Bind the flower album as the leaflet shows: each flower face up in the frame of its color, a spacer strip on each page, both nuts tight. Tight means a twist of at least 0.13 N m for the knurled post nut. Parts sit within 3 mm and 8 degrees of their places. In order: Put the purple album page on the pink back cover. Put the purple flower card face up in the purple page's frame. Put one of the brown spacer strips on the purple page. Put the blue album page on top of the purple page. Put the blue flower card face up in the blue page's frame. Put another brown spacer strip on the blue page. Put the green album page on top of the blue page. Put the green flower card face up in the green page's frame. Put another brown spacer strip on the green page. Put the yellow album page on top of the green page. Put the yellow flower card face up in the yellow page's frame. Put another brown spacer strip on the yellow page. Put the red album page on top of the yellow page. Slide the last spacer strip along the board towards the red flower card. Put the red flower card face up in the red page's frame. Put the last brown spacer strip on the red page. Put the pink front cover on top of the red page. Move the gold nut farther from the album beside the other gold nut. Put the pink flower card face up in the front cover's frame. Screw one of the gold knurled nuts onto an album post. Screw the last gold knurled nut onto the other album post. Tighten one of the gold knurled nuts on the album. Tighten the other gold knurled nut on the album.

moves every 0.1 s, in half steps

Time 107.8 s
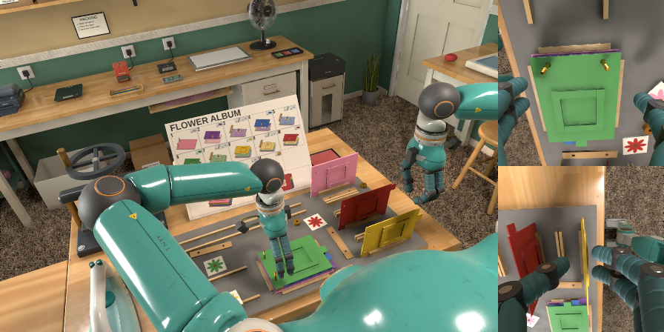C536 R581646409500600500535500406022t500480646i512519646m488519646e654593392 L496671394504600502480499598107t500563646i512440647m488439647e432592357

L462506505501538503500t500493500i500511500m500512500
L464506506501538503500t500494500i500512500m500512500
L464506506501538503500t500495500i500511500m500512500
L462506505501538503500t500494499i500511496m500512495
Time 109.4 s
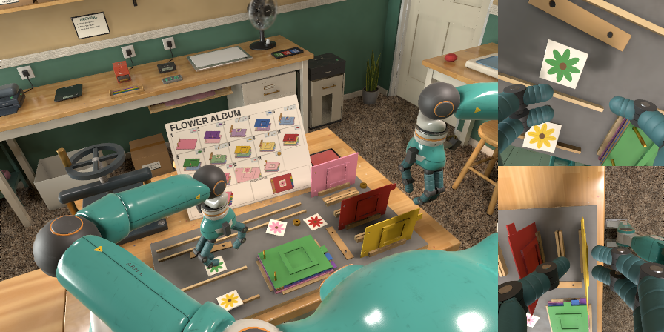C536 R581646409500600500535500406022t500480646i512519646m488519646e654593392 L464676398500600499581500558052t500536634i512467632m488467633e419598343

L464508506499538502500t500499496
L464506506499536502500t500499498
L472504504499528502500
L480502502500520500500e497496493
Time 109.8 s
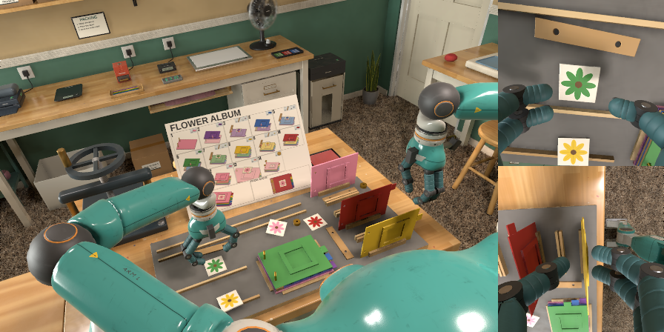C536 R581646409500600500535500406022t500480646i512519646m488519646e654593392 L458677399499600499592501539052t500535632i512466633m488466633e417600340

L490502501500510500500
hold
hold
hold
L503510499
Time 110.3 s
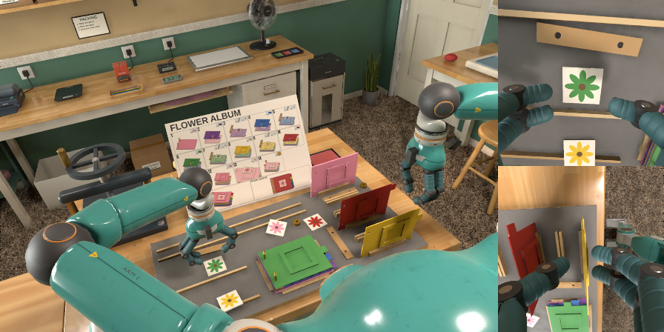C536 R581646409500600500535500406022t500480646i512519646m488519646e654593392 L456678399499600499594501535051t500535632i512466633m488466633e417599340

L503522499502500501500
L501534498
L501538498
L501534498
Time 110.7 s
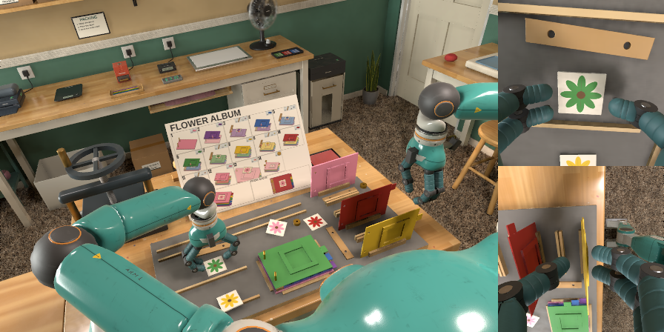C536 R581646409500600500535500406022t500480646i512519646m488519646e654593392 L457684399499600500594501535051t500535632i512466633m488466633e417602341

L500526500499500502500
L500516500
L500510500500500500500
hold
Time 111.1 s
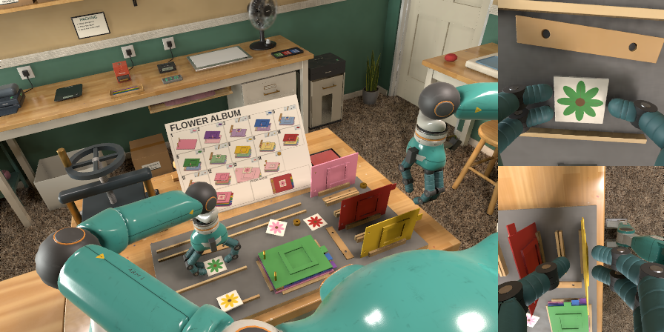C536 R581646409500600500535500406022t500480646i512519646m488519646e654593392 L457688399498600499594502535051t500534631i512466633m488466633e417604342

hold
Lt500501501
hold
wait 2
Lt500495499i500505498m500505498
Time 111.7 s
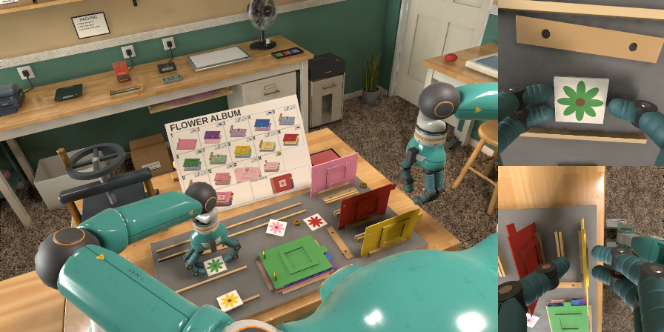C536 R581646409500600500535500406022t500480646i512519646m488519646e654593392 L457688399498600499594502535051t500535631i512466633m488466633e417604342

hold
L498504499
Lt500498499i500504499m500505499
Lt500502501i500501500m500501500
